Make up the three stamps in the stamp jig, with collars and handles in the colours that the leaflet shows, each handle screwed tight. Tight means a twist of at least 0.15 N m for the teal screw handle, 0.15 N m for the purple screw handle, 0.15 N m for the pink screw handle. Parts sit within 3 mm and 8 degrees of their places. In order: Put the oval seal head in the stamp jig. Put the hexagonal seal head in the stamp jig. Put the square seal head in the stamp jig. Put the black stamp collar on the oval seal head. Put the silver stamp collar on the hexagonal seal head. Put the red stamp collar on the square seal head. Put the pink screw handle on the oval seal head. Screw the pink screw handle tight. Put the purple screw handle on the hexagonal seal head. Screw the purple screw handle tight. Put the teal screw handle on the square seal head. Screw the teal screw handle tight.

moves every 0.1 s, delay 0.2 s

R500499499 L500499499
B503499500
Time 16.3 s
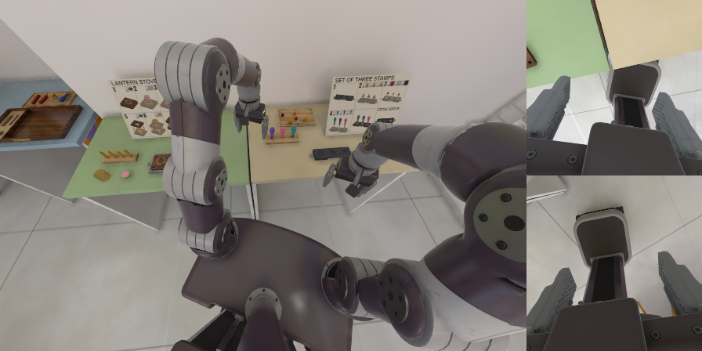C559 R561626316500600499595500467094e554528261 L486627378499600499595500467094e473536319

B510497498
B520494496
B530491495
B540488494
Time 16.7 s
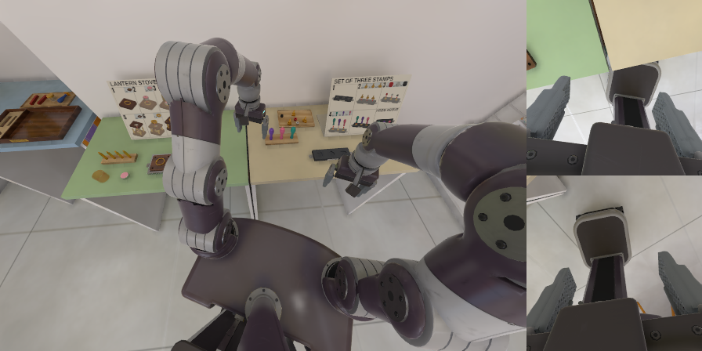C559 R562625317500600499595499467094e554528262 L486626379500600500595500467094e473536320

B548485492
B553483491
B558482490
B561481490
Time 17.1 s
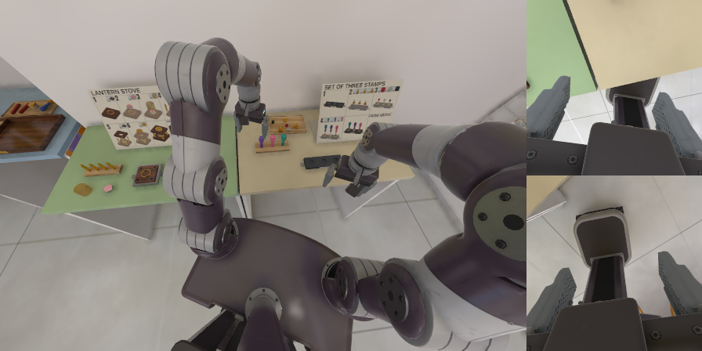C559 R561625317500600499595499467094e554528262 L486627378499600499595500467094e473536319

B563481490
B563481490
B560481490
B557482490
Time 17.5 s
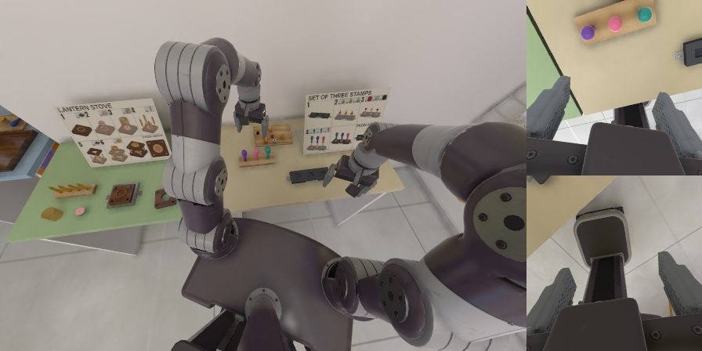C559 R561625316500600499595500467094e554528261 L486627378499600499595500467094e473536319

B552484491
B545486492
B536489494
R498499497 B527492496
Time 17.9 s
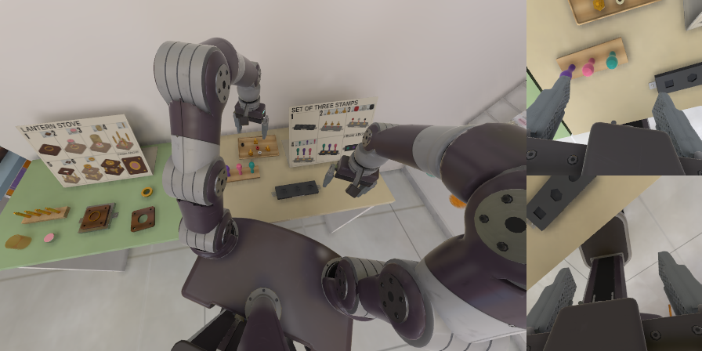C560 R561626316500600499595500467094e553528260 L485627377499600499595501468094e472536318

B518495497
hold
hold
hold
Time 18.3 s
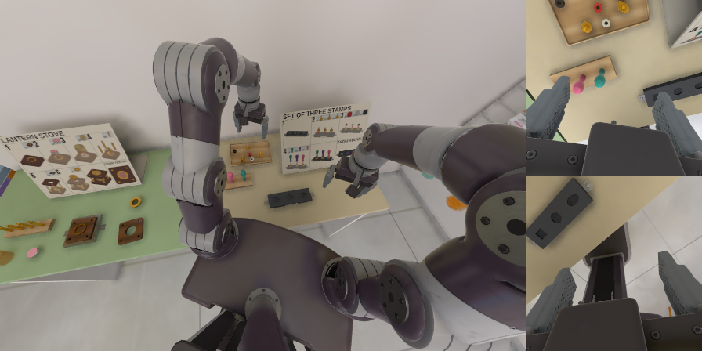C560 R561626315500600499595500467094e553528259 L485627377499600499595501468094e471536317

hold
hold
hold
hold
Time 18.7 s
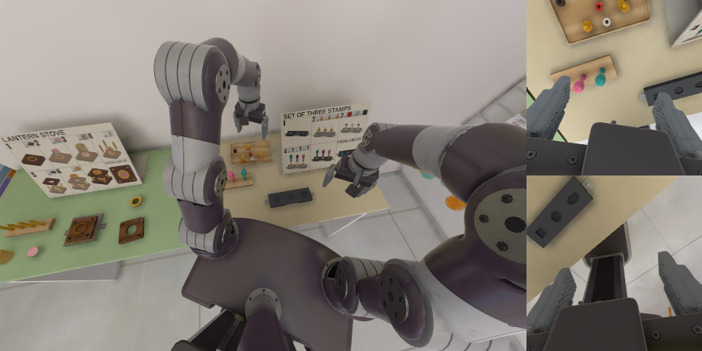C559 R561625317500600499595500467094e554528262 L486627378499600499595500468094e473536320

hold
hold
R505499496501500500500 L501506502501502500500
R513500493 L504515508501506499472
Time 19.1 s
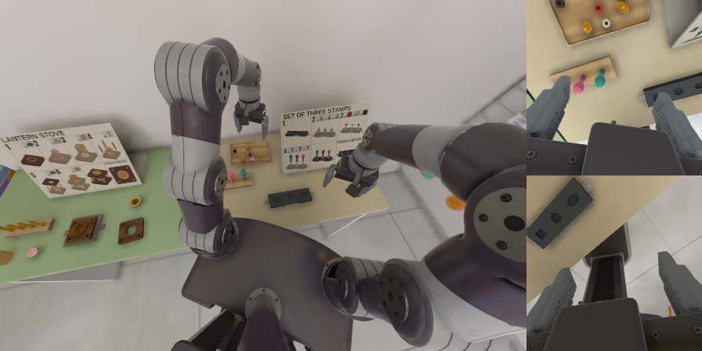C559 R561626316500600499595500467094e554528261 L486627378499600499595500467094e473536319

R524500487501500500500 L508526515500510499500
R533499482 L510537521500514500467
R538499478e503497492 L511546524501517500500
R539500477e504497495 L511550524501517500500
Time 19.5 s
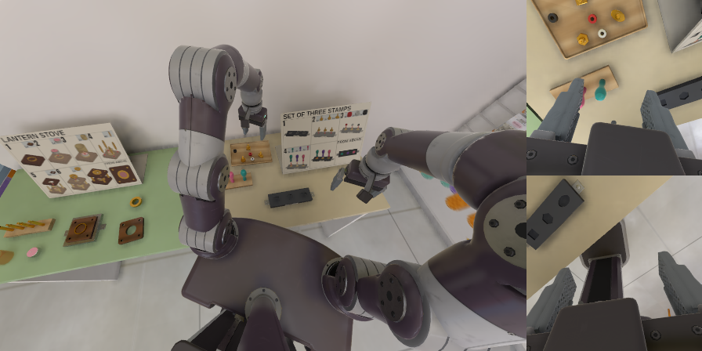C559 R569626312499600501595501467094e555528259 L488636383500600499590500457051e474540325

R534499480e503499497 L510550522501516500500
R526499484e503500498 L509549519502514500500
R518499488e502500499 L506543513502510500500
R511499492e502500500 L504534508501506500500
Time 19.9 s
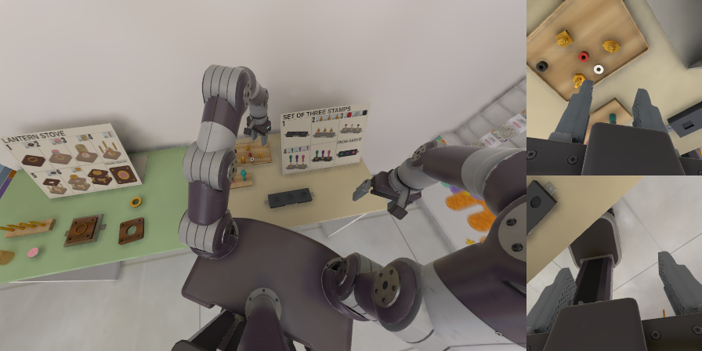C559 R585626303499600501594502467094e556527256 L493661395500600499575500434046e480559343

Re501500501 L502523504
R501499498 L500514501501501499500
hold
L500501499
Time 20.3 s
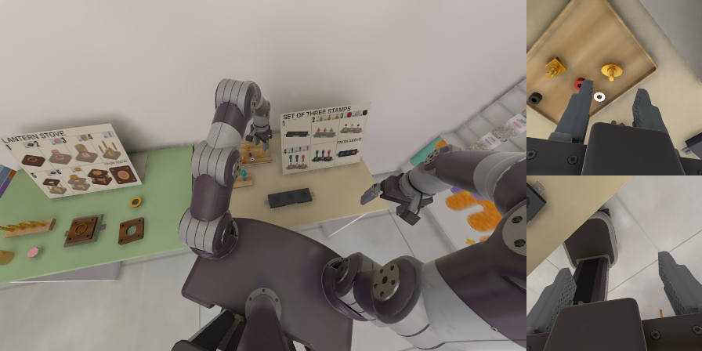C559 R588626301499600500595501467094e556527256 L494672397500600499571500430046e482567348

L500499499501500500500
L500499499
hold
hold
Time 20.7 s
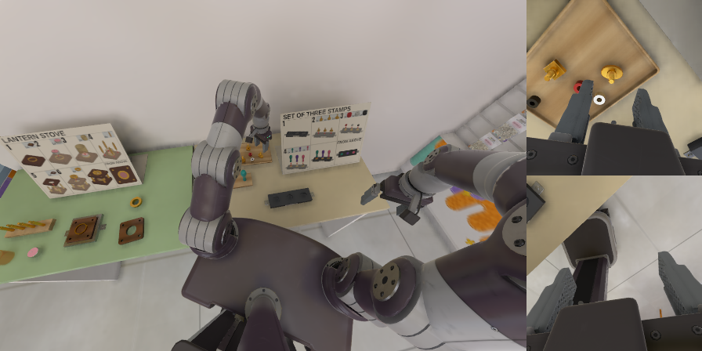C559 R588626301500600500595501467094e556527256 L494673397500600500571500430046e482567348

hold
hold
R499499498 L499498498
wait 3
L500503500500500500490
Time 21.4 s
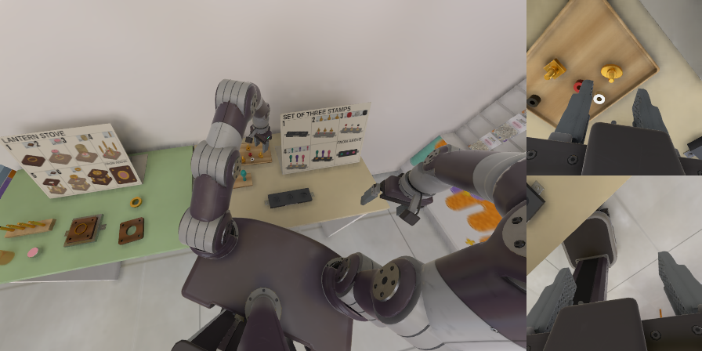C559 R588626301500600500595501467094e556527256 L494673397500600500571500430046e482567348

L499508500500500500476
L499516501
L499522501
L499521501
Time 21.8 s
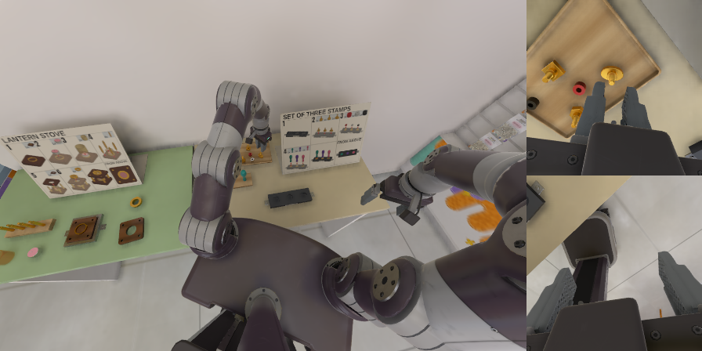C559 R588626301500600500595501467094e556527256 L494677397500600500571500430022e482570350

L499517500
L499511500
L499506499
L500503499
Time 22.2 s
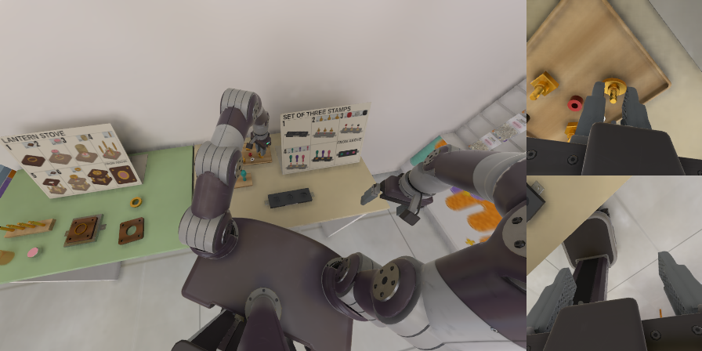C559 R588626301500600500595501467094e556527255 L494685398500600500571500430022e482576352

L500501499500500500478
hold
hold
hold
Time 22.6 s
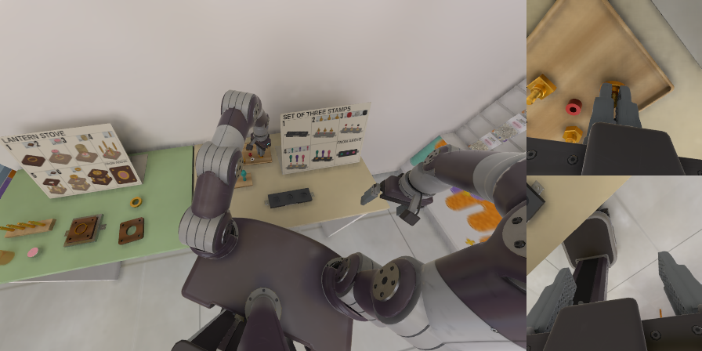C559 R588626301500600500595501467094e556527256 L494686398500600500571500430006e482577352

L500497499
L500490499
L500480499
L501464497500499500500
L503450495500498500500
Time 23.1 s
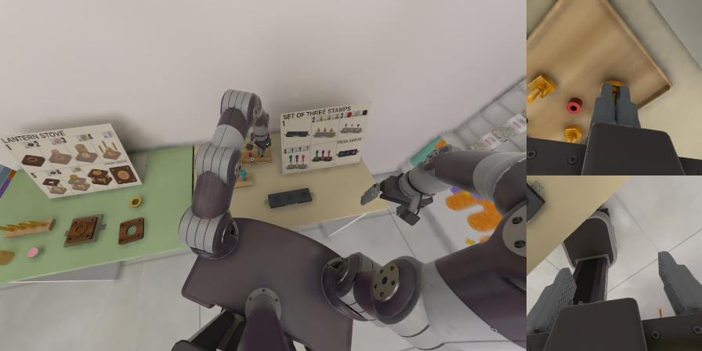C559 R588626301500600500595501467094e556527255 L494684398500600500571500430006e482576352

L508444489499496500500
R500499499 L514447482499493500500
L523463471499488500500
L532480461499483500500
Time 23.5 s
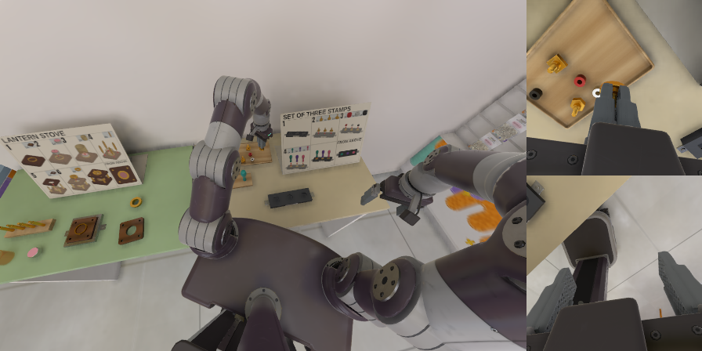C559 R588626301500600500595500467094e556527256 L496662395500600501575500433006e482558342

L538492454499481500500
L540497451499480499500
L540499450499479499500
L540499451499479499500
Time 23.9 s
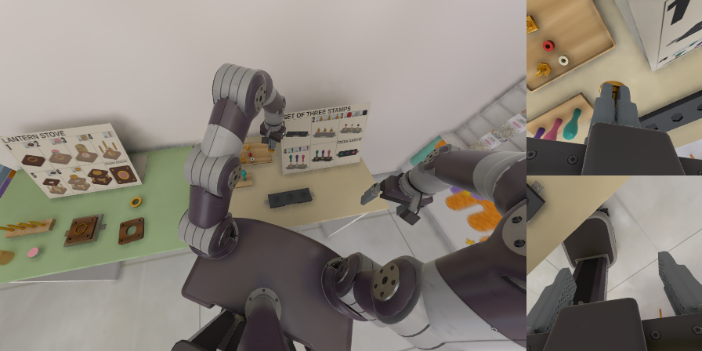C559 R588626301500600500595500467094e556527256 L509655381499600501587501451006e488551333

L540500451498479499500
L540500451498479499500
L538503453499480499500
L534510457499482499500
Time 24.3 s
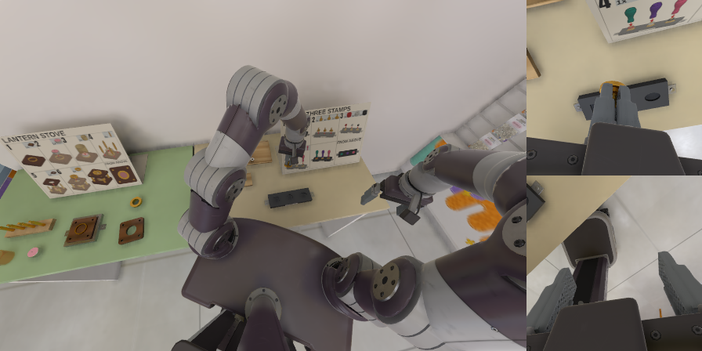C559 R588626301500600500595500467094e556527256 L529655357499600500599501485006e499547319

L525527468499487499500
L516542479499492499500
L508545489500495499500
L503539495
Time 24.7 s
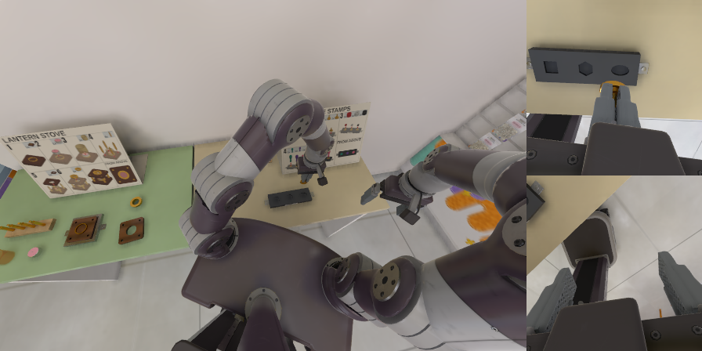C559 R588626302500600500595501467094e556527256 L542663342499600500600501508006e509553316

L500528497500499499500
L499516499
L499507499
L499502499
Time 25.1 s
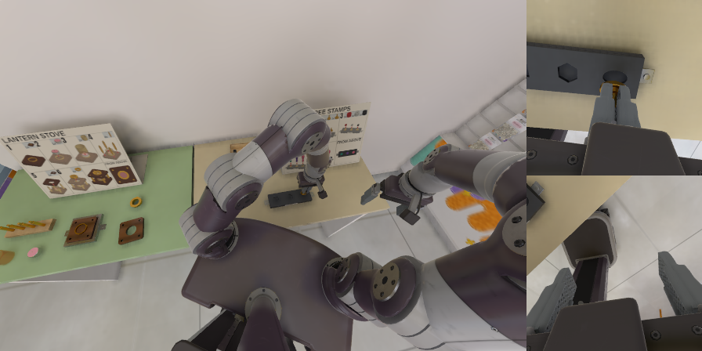C559 R588626301499600500595501467094e556527256 L544678340500600500599500511006e515561318

hold
hold
L499500499
L499502500
L499504500
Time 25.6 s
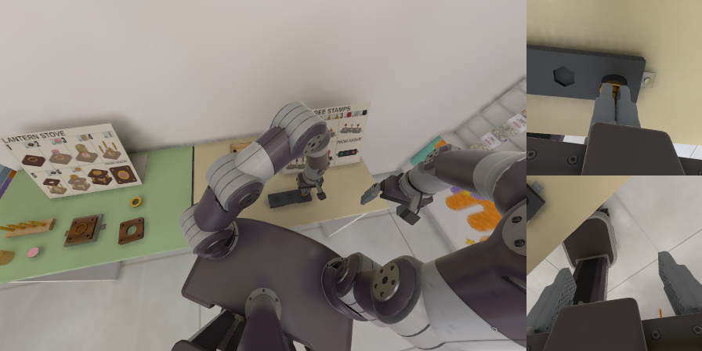C559 R588626302499600500595501467094e556527256 L544679340500600500599500511006e515562319

L499505500
L499505500
L500503500500501500500
L500502500500502500500
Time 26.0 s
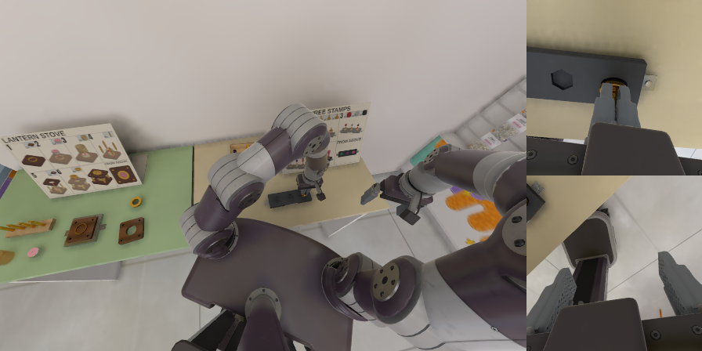C559 R588626302499600500595501467094e556527256 L544682340500600500599500511006e516564319

L499501500500500500500
L499500499500497500500
L499500499500498500500
L499499499500503500500
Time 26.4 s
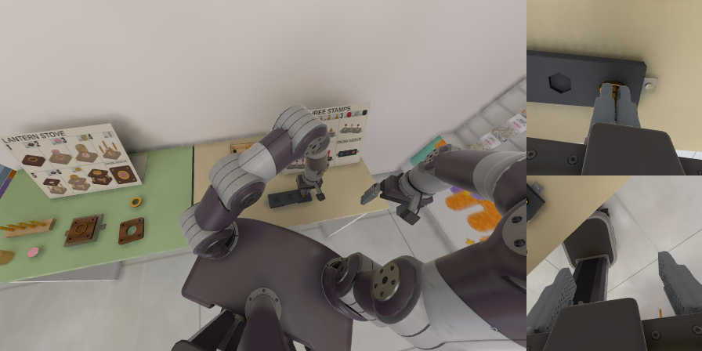C559 R588626302499600500595501467094e556527256 L544683340500600500599500511006e516565320

L499500499500502499500
L499500499500498499500
L499501499
L499502499500500500500
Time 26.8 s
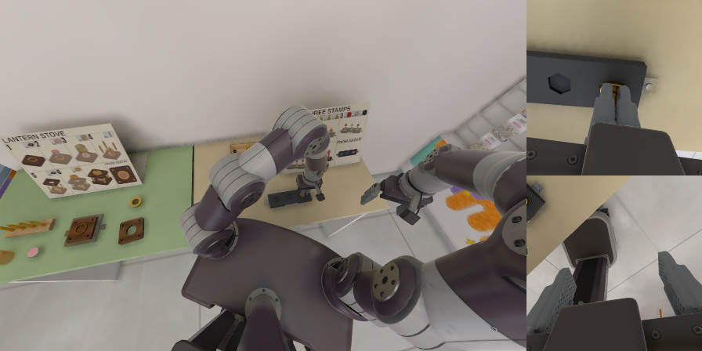C559 R588626301499600500595501467094e556527256 L544683340500600500599500512006e517565320

hold
hold
L499500499500501500516
hold
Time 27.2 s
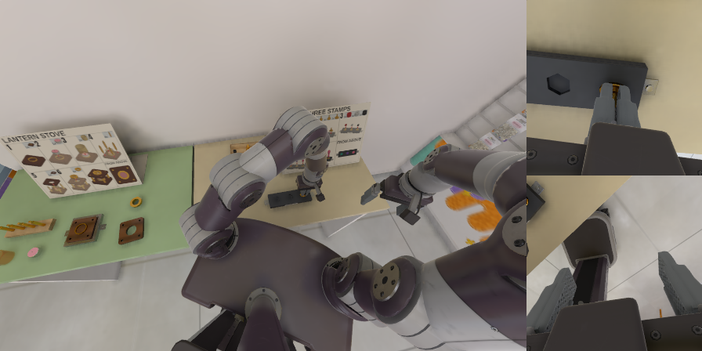C559 R588626302499600500595501467094e556527256 L544684340500600500599500512006e517566320

L499500500500500500500
L499499500
hold
L499493499
L499486499
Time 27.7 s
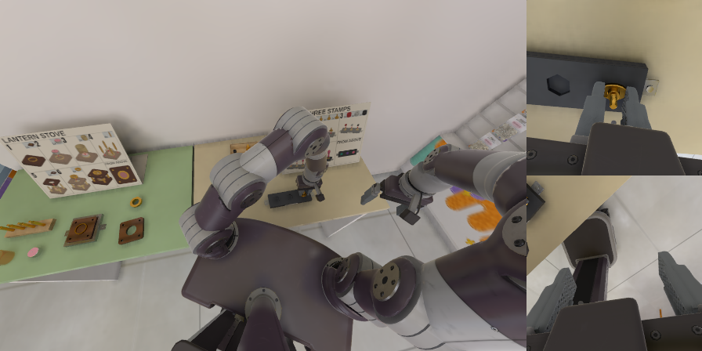C559 R588626302499600500595501467094e556527256 L544684340500600500599500511022e517566320

L492480504500501500500
L483475511500502500500
L470480520500504500500
L458490528500506500506
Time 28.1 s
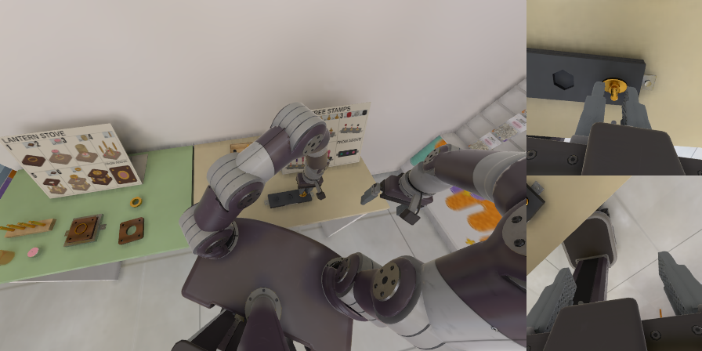C559 R588626302499600500595501467094e556527256 L543679341500600500599500510022e514562319

L451497533500507500500
L450499534501507501504
L450499534501507501500
L450500533501507501500
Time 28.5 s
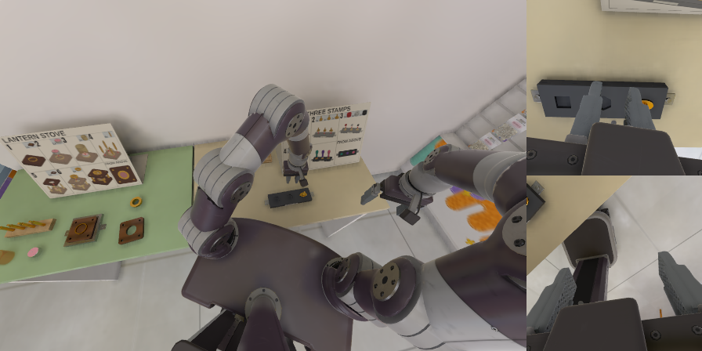C559 R588626302499600500595501467094e556527256 L527674352501600499600499502028e503556326

L450500533501507501500
L449500533500507501500
L449499533500507502500
L450499534501507502503
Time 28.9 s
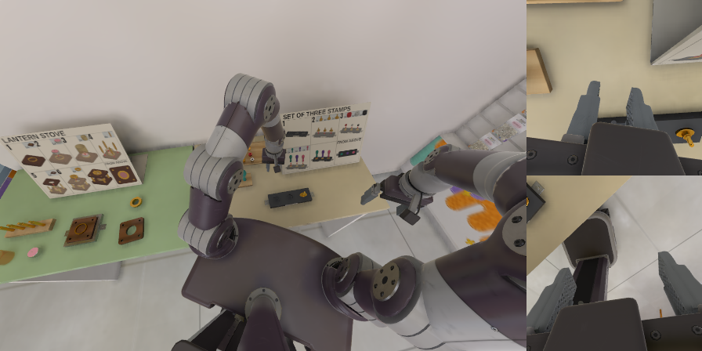C559 R588626301499600500595501467094e556527256 L503673369501600500599499490032e486557337

L451500533501507501500
L452501531501507501500
L459505526501506501500
L469511521501504501500
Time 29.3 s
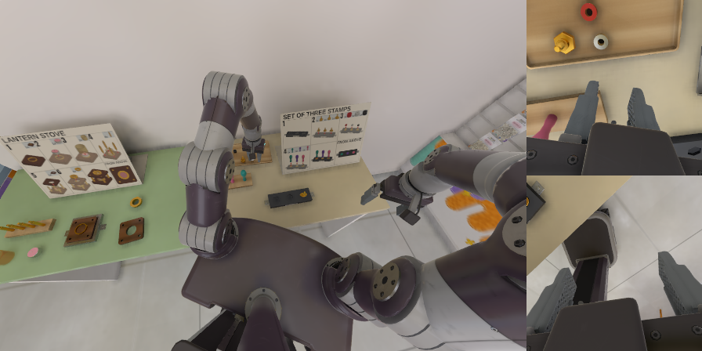C559 R588626301499600500595501467094e556527256 L484673381501600499598499481035e476559342

L481514513501502501500
L492512505501501501500
L498507501
hold
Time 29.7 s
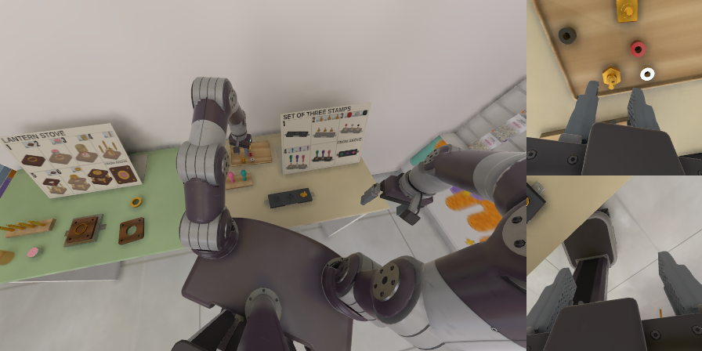C559 R588626301500600500595501467094e557527256 L470678391501600499597499474035e468566348

hold
hold
L500503499500500500490
L500507499500500500487
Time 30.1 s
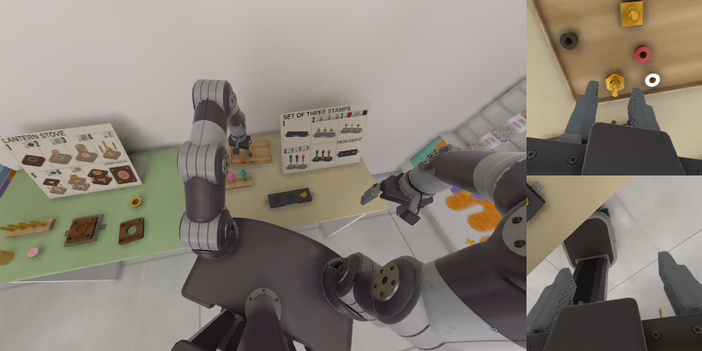C559 R588626301500600500595501467094e556527256 L470680391500600500597500474035e468567349

L500511499
L501512498
L501509499
L500505499
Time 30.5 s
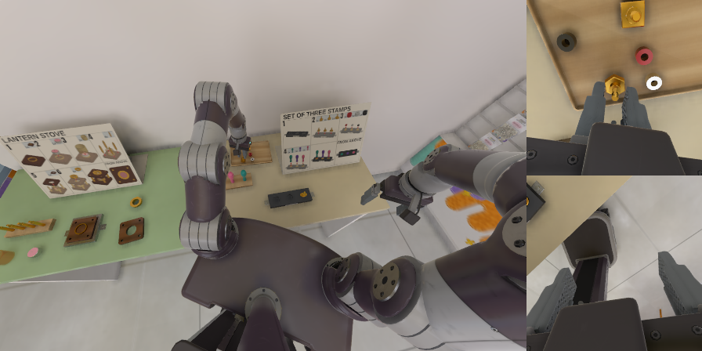C559 R588626301500600500595501467094e556527256 L470684391500600500597500474022e468570350

hold
L500500499500500500478
hold
hold
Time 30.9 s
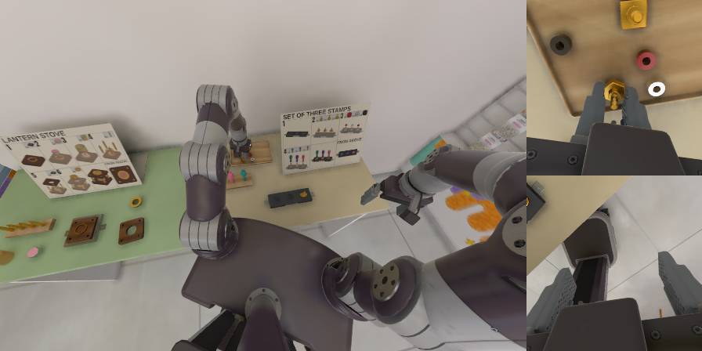C559 R588626301500600500595500467094e556527256 L470686391500600500597500474022e468572351

hold
hold
hold
L500498499
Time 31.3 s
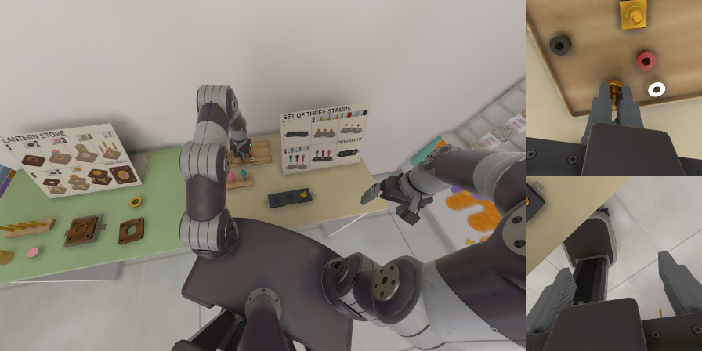C559 R588626301500600500595500467094e556527256 L470686391500600499597500474007e468572351

L500492499
L502484497
L510479489
L521478480500499500500
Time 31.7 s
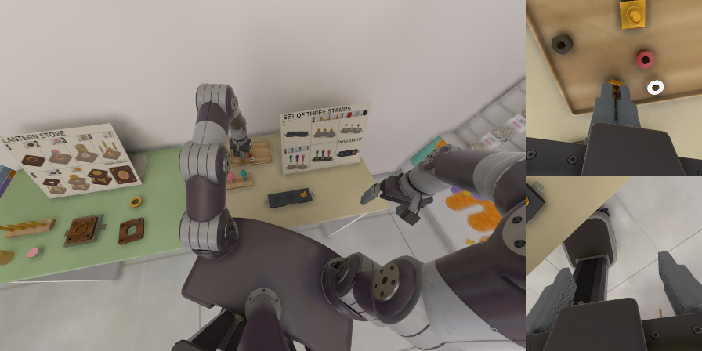C559 R588626301500600500595500467094e556527256 L470684390500600500597500474006e468571350

L532485470500497500500
L540493462500497500500
L543498459499497499500
L543499459499496499500
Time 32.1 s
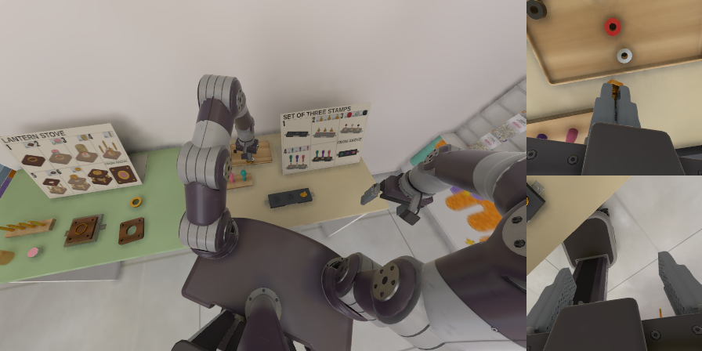C559 R588626301500600500595500467094e556527256 L483677379499600501597501477006e477560342

L543499459499496499500
L543500458499497499500
L543500458499497499500
L543500459499497499500
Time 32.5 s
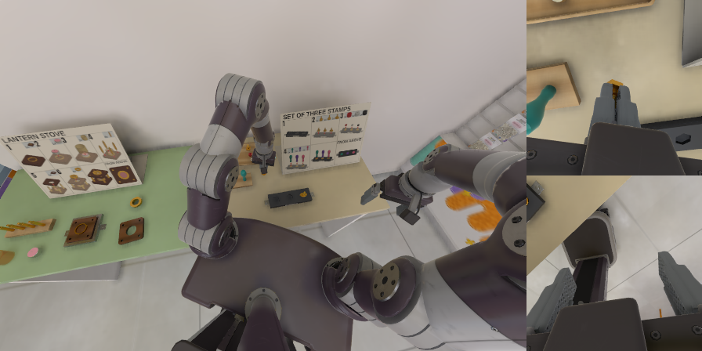C559 R588626301500600500595500467094e556527256 L502677361499600501598501483006e490557333

Re500501500 L542499460499497499500e531497480
L539500461499497499500
L533502467499497499500
L525505474499498499500
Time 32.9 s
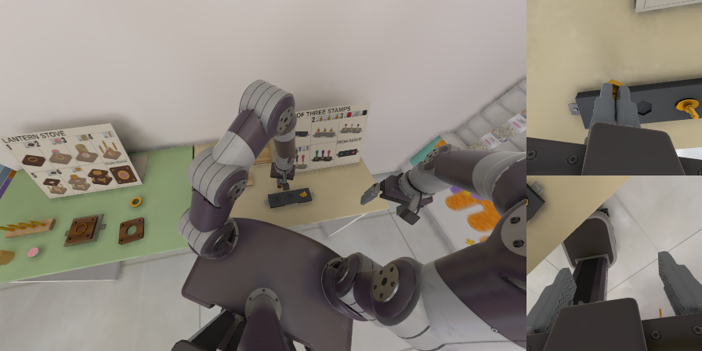C559 R588626302500600500595500467094e556528256 L521677345499600501599501487006e503555324

L514507485
L506508494
L501506498
hold
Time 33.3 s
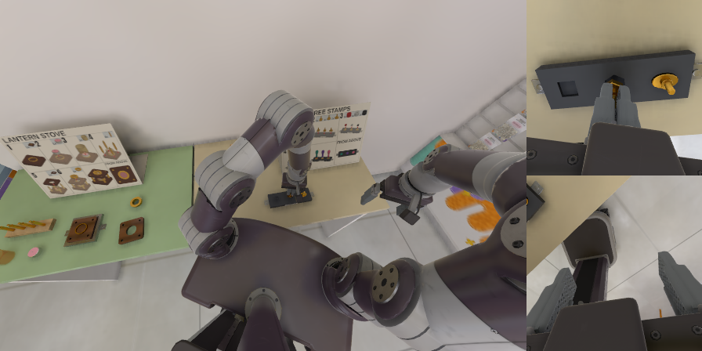C559 R588626302500600500595501467094e556528256 L528680338500600500599500489006e509558321

L499499499
hold
hold
L499502499
L499504499
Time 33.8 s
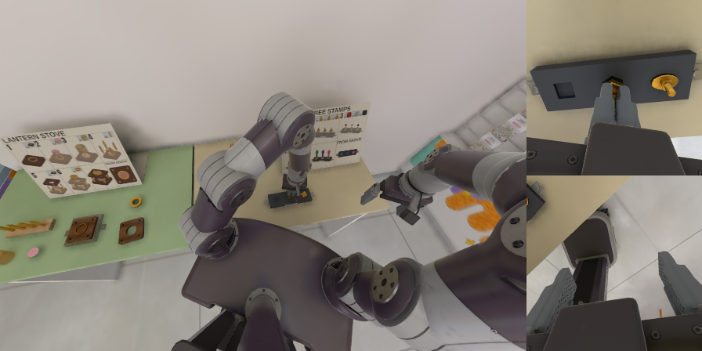C559 R588626302499600500595501467094e556528256 L528680338500600500599500489006e509558321

L499504499
L499503499
L499502499500501500500
L500501499500500500500
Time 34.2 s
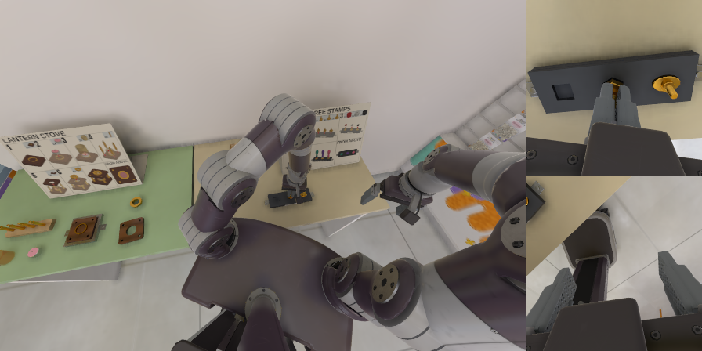C559 R588626301499600500595501467094e556528256 L528682337500600500599500489006e510560321

L500501499500497500500
L499500500501498500500
L499500500501503499500
L499500499500503499500
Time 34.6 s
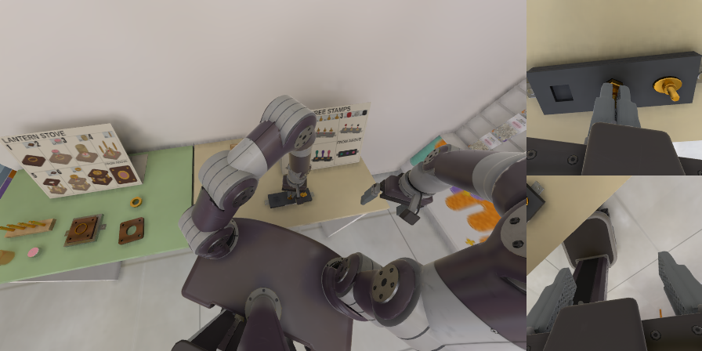C559 R588626302499600500595501467094e556528256 L528683337499600500600500491006e510560321

L499500499500498500500
L499501499
L499502499500500500500
hold
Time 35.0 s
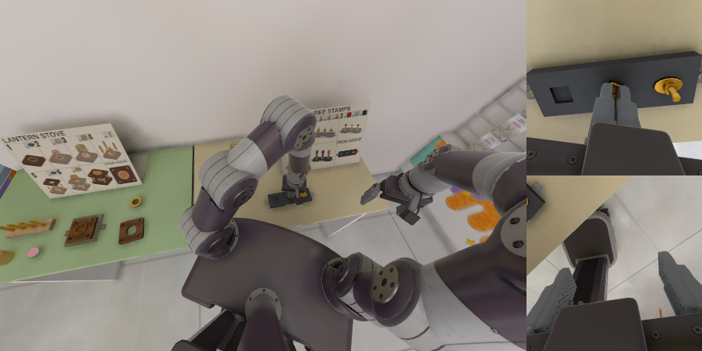C559 R588626302499600500595501467094e556528256 L528683337500600500600500490006e511561321

L499500500
hold
hold
L499499499500500500516
hold
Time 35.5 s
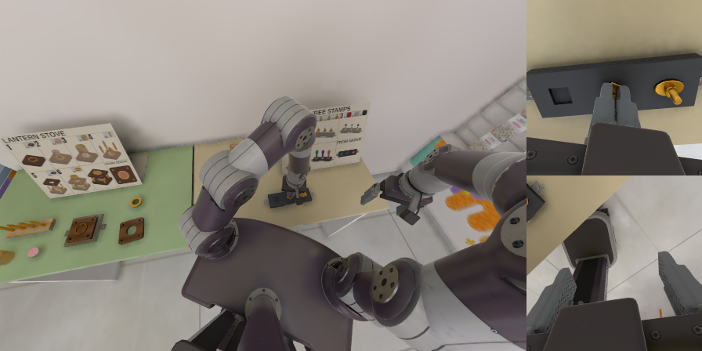C559 R588626302499600500595501467094e556528256 L528684337500600500599500490006e511561322

hold
hold
hold
L499494500
L499487500
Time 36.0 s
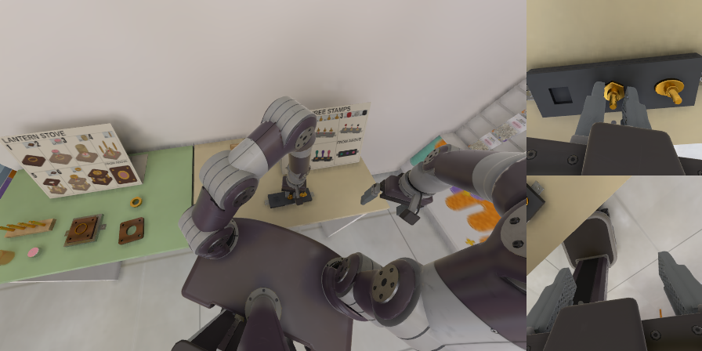C559 R588626302499600500595501467094e556528256 L528684337500600500599500490022e511561322

L495480506500501500500
L488475515500502500500
L478480528500503500500
L470490540500503500506
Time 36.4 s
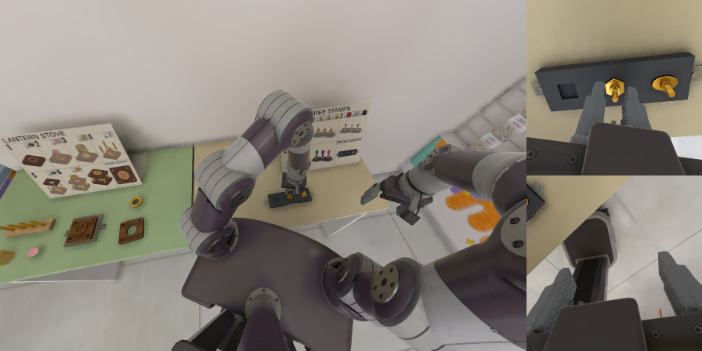C559 R588626302499600500595501467094e556528256 L527678340500600500599500489022e508557321

L466497547500504501500
L465500549500505501504
L465500549501504501500
L465499549501504501500
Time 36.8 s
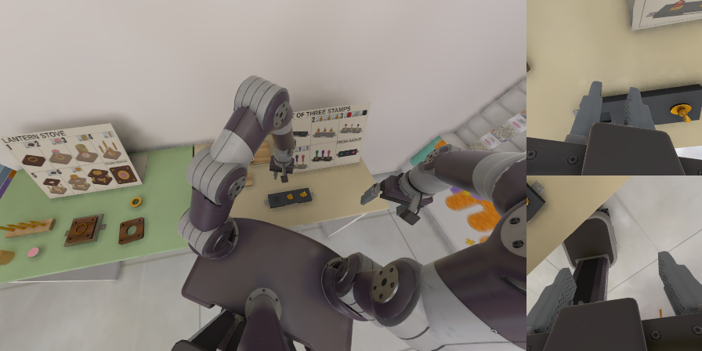C559 R588626301499600500595501467094e556528256 L514674357500600499599499483033e497554328

L464500548501505501500
L464500548501505500500
L465500548501504500500
L465500549502504501500
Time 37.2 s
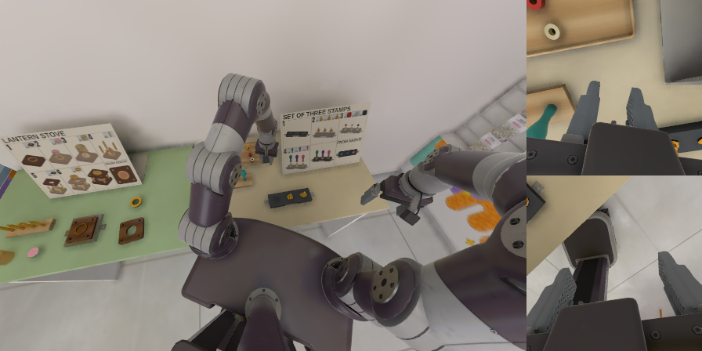C559 R588626301499600500595501467094e556528256 L497674381501600499597499476033e484561342

L465500548502504501500
L466501546501504501500
L472506538501504501500
L479512529501503501500
